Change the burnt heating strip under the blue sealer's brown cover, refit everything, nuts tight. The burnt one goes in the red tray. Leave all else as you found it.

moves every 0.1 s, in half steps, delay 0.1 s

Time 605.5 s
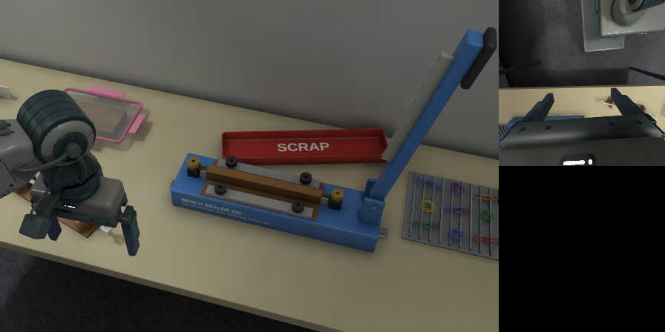C548 R447673364500600500402500520110e379633311

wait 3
Re500490497
R500502500e499482494
Re501478493
Re501478493
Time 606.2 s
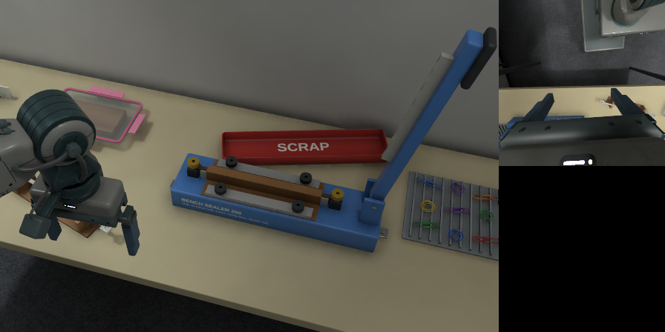C548 R447673364500600500402500520110e379631311

Re499474494
Re499470494
Re501466493
Re501462493
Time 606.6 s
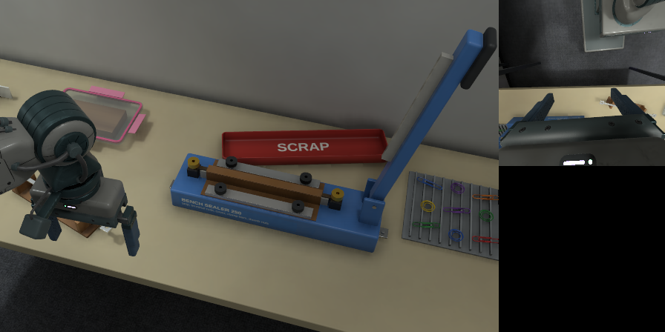C548 R447673364500600500402500520110e379626309

Re499460494
Re500458497
Re500458497
Re501458498
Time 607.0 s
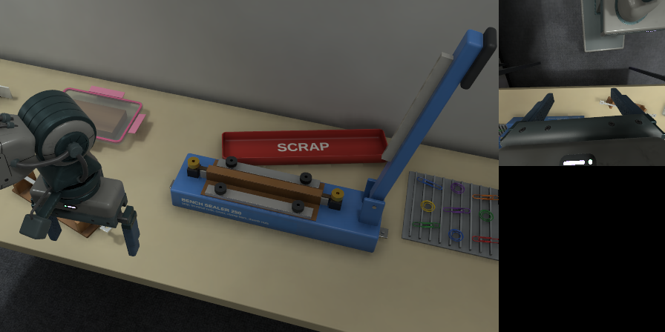C548 R447673364500600500402500520110e379618308

Re500458500
R500500503e500458503
Re501458506
Re501458506
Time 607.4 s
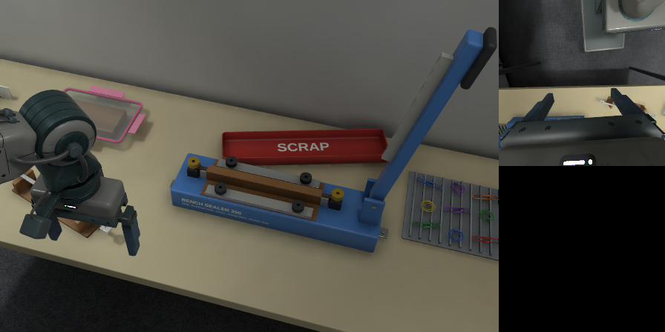C548 R447673364500600500402500520110e379609308

Re501458506
Re501458508
Re499458510
Re501458511
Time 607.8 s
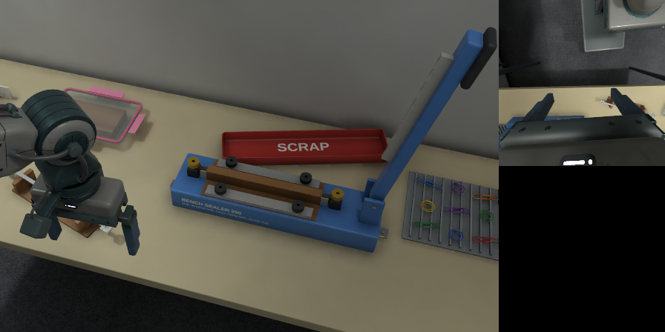C548 R447673364500600500402500520110e379600310

R500498500e501458511
Re500460513
Re500468513
Re499476510
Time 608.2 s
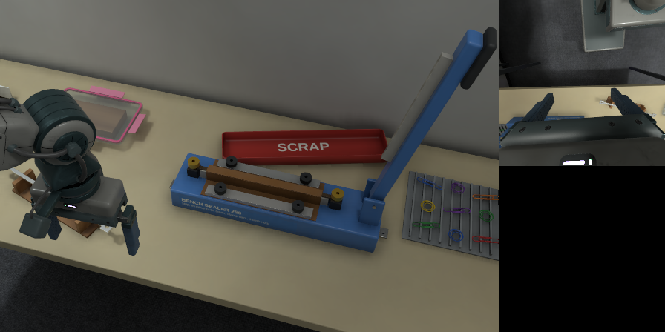C548 R447673364500600500402500520110e380591313

Re501482506
hold
R500498500e500490503
Re500492503
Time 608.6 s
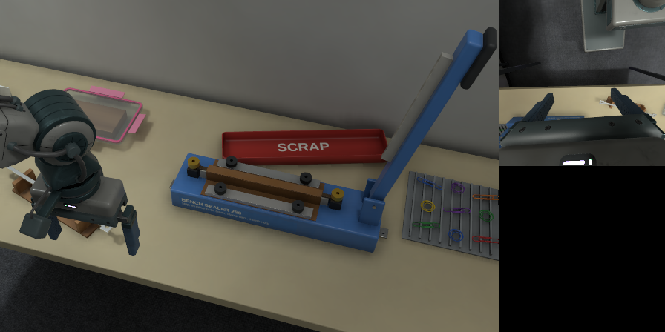C548 R447673364500600500402500520110e380587314

R500498500
hold
hold
B500500498
B500500492
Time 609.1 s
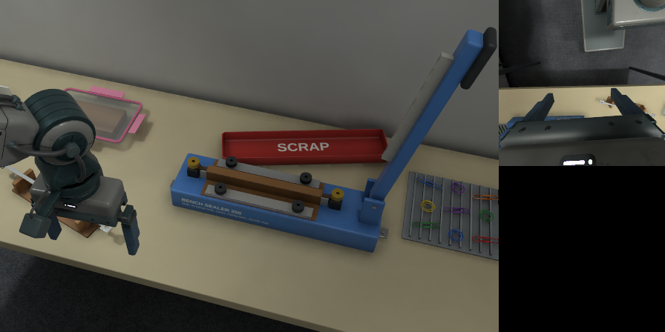C548 R447673364500600500402500520110e380586315

B500500482
B500500471
B500500462
R501500498 B500500455
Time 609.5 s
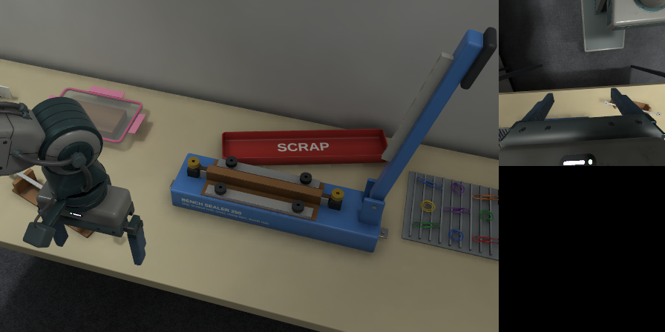C548 R451673359500600500403500526110e381586314

B500500448
B500500441
B500500434
B500500428
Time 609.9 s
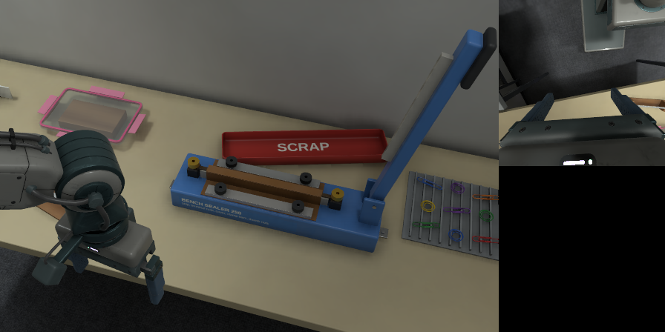C548 R460673345500600500409500541110e383586312

R501498498 B500500424
B500500420
B500500417
R500500500 B500500415
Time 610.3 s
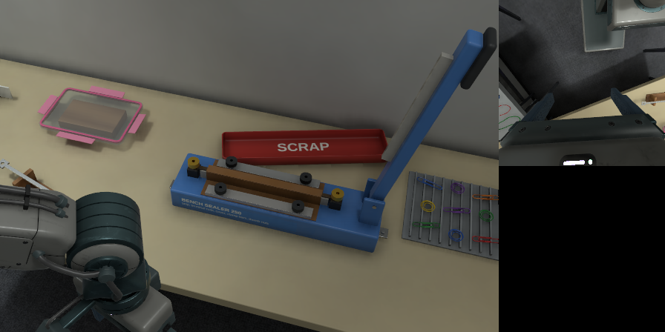C548 R469673324500600500420500561110e386586309

B500500415
B500500416
B500500418
B500500421
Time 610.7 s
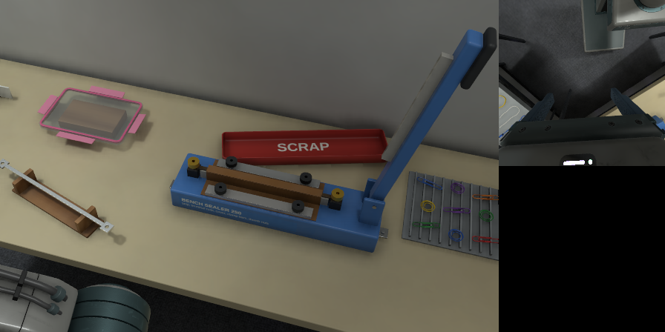C548 R472673298500600500438500578110e389586304

B500500424
B500500429
B500500435
B500500442
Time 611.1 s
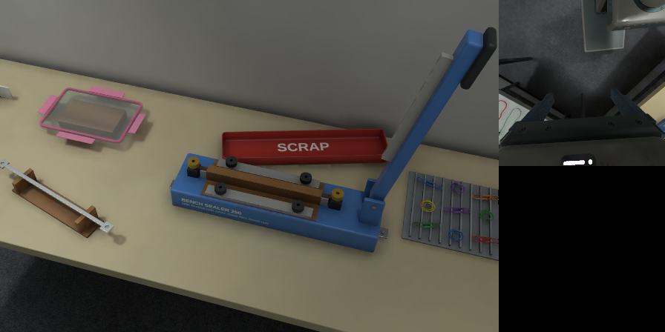C548 R470673276500600500456500590110e390586300

B500500449
R501500502 B500500457
B500500466
B500500475
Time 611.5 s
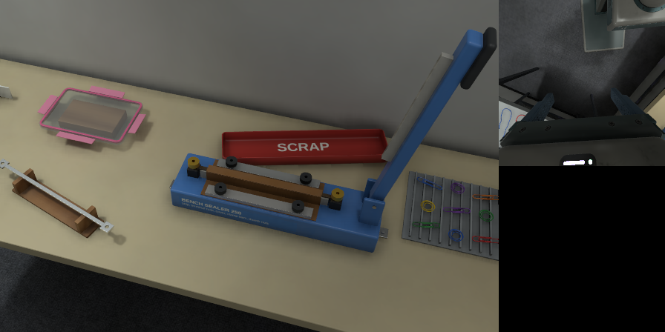C548 R466673261500600500470500595110e390586296

B500500484
R501500502
B502500504
B507500515
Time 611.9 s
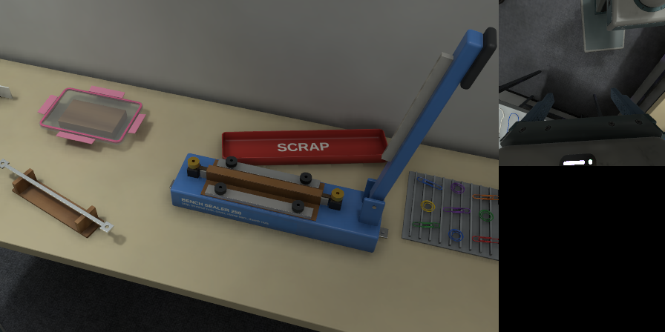C548 R465673258500600500474500596110e390586295

B513500528
B518501539
R501500502 B523501549
B527501557
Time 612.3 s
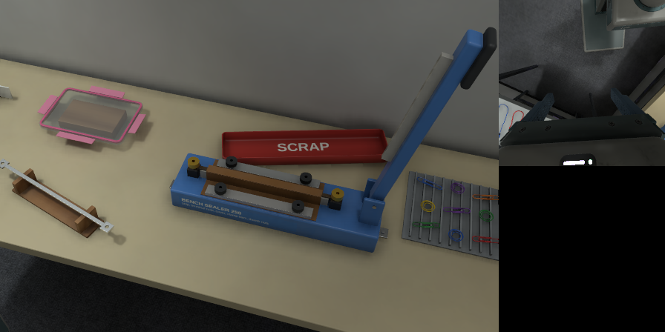C548 R474673268500600500465500594110e395586298

B531502564
R502500501500498500500 B534502572
B537503576
R500500502 B538503579
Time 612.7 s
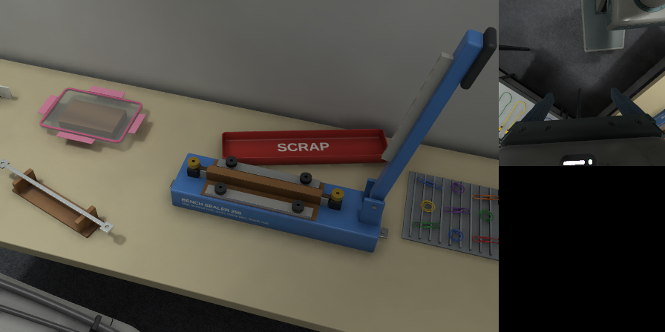C548 R490673294500600500447500585110e406586307

B539503581
B539503580
B538503578
B537503575
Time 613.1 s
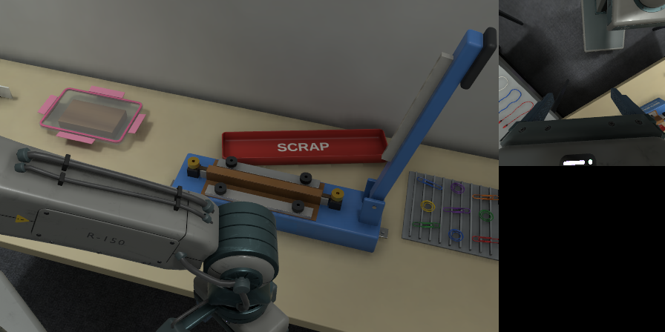C548 R502673329500600500428500570110e418586322

B534503570
B531502564
B528502556
B524502547
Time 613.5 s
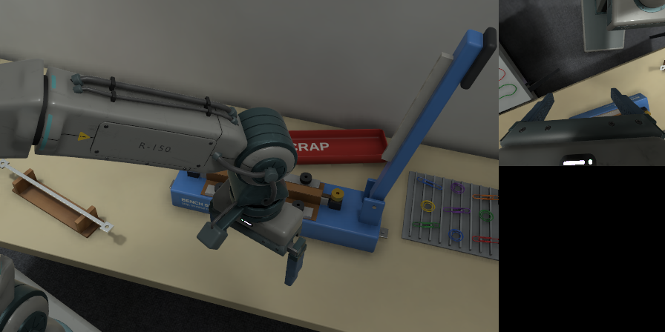C548 R506673361500600500416500554110e425586337

R501500498 B518501538
B513501526
B508501515
R501500498500502500500
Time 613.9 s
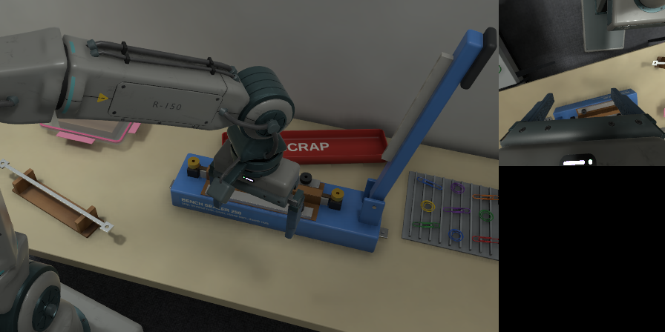C548 R506673377500600500411500545110e428586346

hold
hold
hold
hold
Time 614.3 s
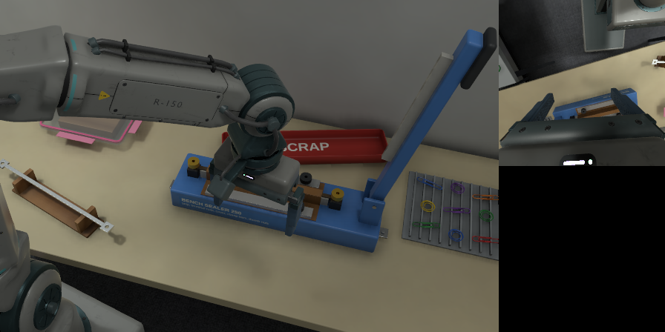C548 R506673377500600500411500545110e428586347

hold
R498508510500520500460 B500500500
R494518523500546500460
R487528538500574500460
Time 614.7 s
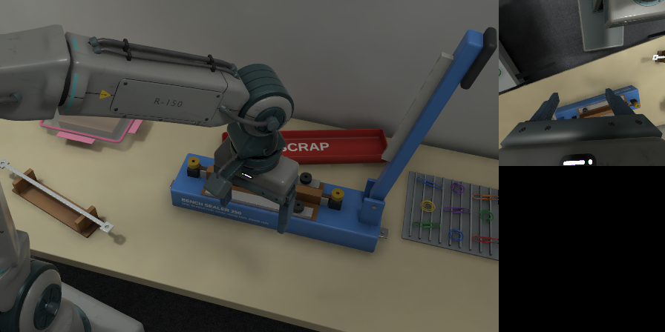C548 R506674378500600500416500554074e428586348

R484536548500594500460
R484540554500604500500
R484542554500608500500
R482540553500608500500
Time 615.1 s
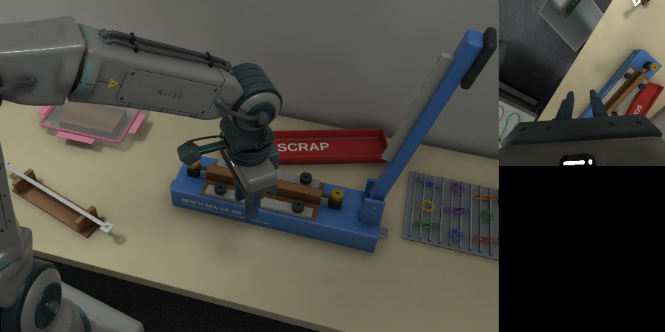C548 R502682389500600499469501595030e429586354

R483540552503608499500
R484540554501608498500e496510556
R482540553500610500500e493514567
R481540555502608501500e490516570
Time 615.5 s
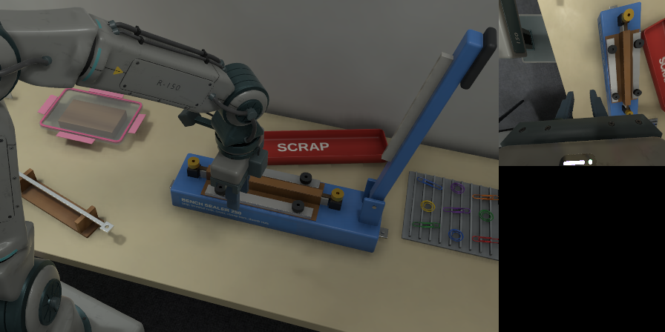C548 R499691400500600499546501589030e430588365

R485540552502608501500e488520569
R485540552500608500500
R484540554500608500500
R482540553501608498500
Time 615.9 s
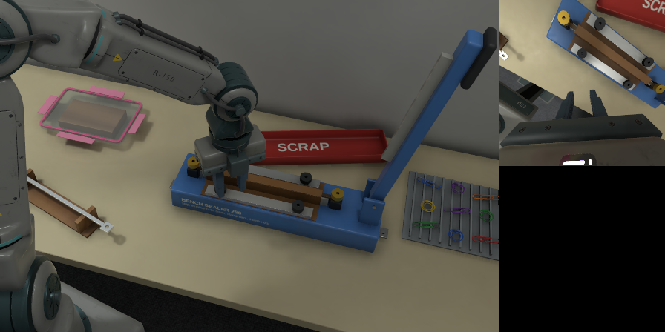C548 R495700411500600499596501529030e427593380

R483540552501608498500
R482540553500608500500
R483540552502604501500
R487532542502584501500
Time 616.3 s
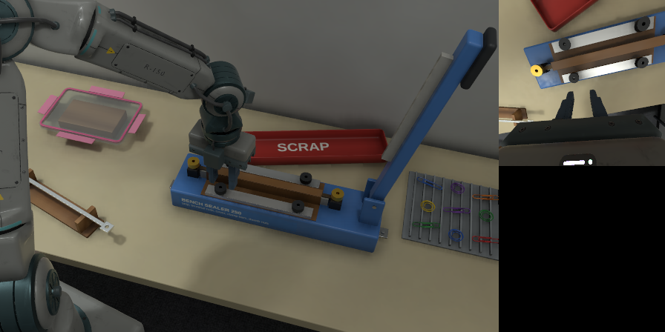C548 R491708422500600499588500452030e421601397

R491522529500560500500
R496510514500532500500
R498504504
hold
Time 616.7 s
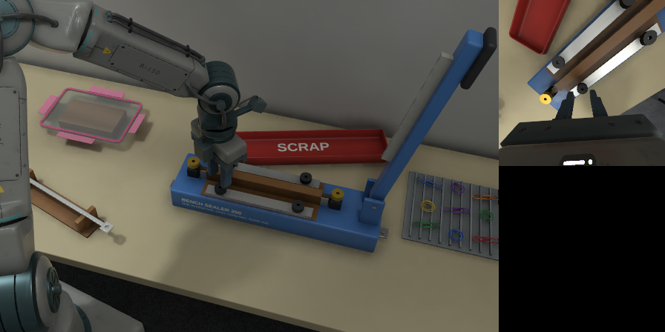C548 R490713428500600500564500423030e417608407

hold
R500510500
R502522501
R502532501
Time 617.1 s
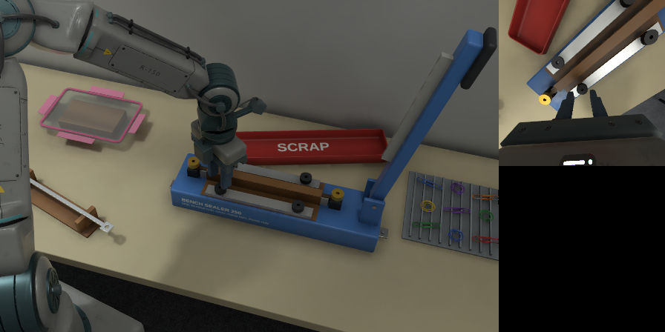C548 R490714428500600500564500423030e418608407

R503534499
R500528500
R500520500
hold
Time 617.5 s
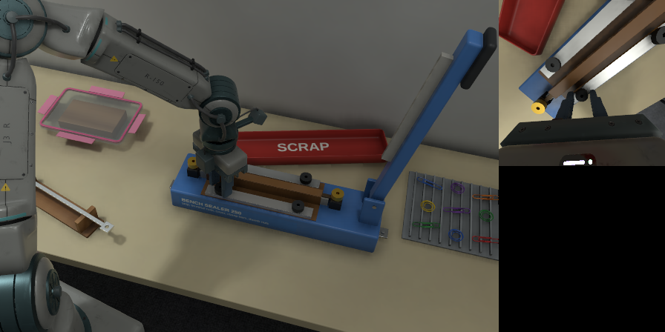C548 R490720428500600500564500423030e420611410

hold
hold
R500500500500500500470
hold
hold
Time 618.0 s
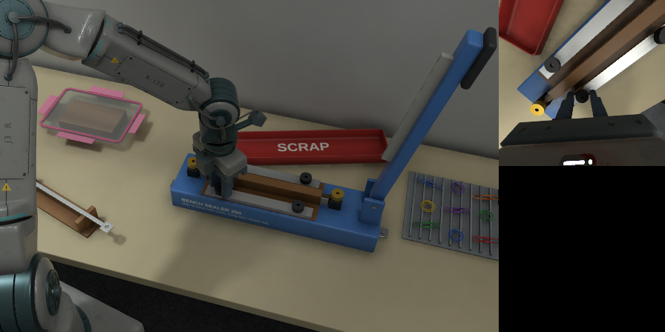C548 R490721428500600500564500423024e420611411

hold
R500500500500476500500
R500500500500432500500
R500500500500398500500
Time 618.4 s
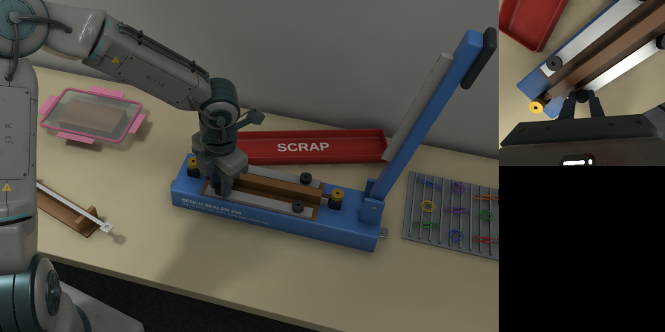C548 R490721428500600500573500432024e421611410

R500500500500388500500
R500500500501388498500
R500500500501388498500
R500500500500388500500
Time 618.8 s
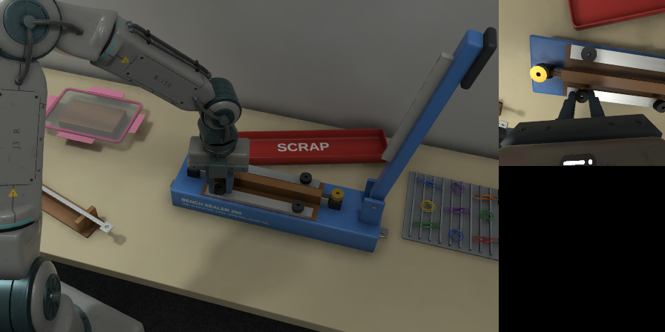C548 R490721428500600500600500507024e427605403

R500500500500388500500
R500500500500388500500
R500500500500388500500e523488478
R502500501500388500500
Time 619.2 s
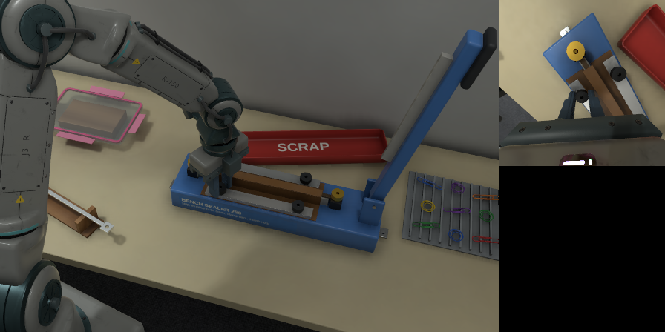C548 R490721428500600500563500578024e433602397

R502500501501388498500
R502500501501388498500
R502500501500388500500
R502500501498388499500
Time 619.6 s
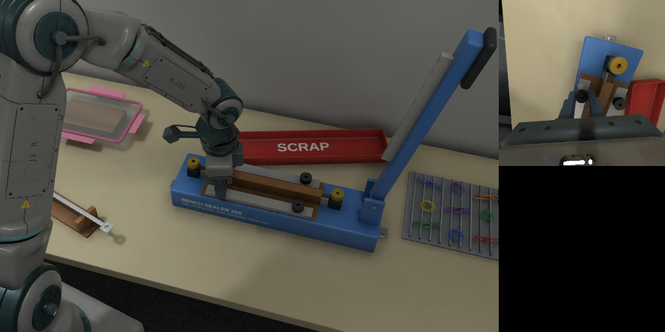C548 R490721428500600500486500599024e439600392

R502500501498388499500
R502500501501388498500
R502500501501388498500
R502500501498388499500
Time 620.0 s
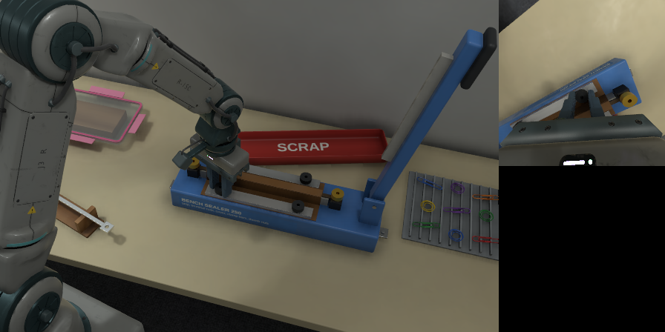C548 R490721428500600500418500557024e444598387

R502500501498388499500
R503500499499388497500
R503500499501388498500
R503500499499388497500
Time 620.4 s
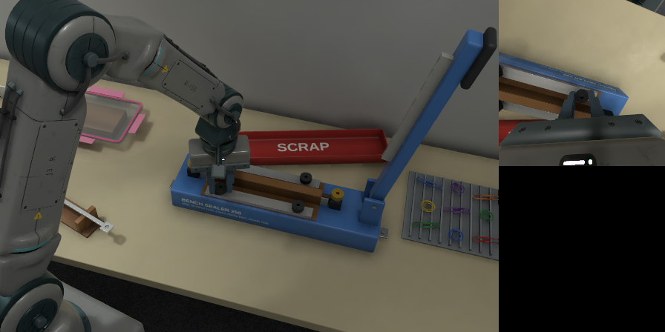C548 R490721428499600500403499478024e448598383

R503500499499388497500
R503500499500388500500
R503500499500388500500
R503500499498388499500
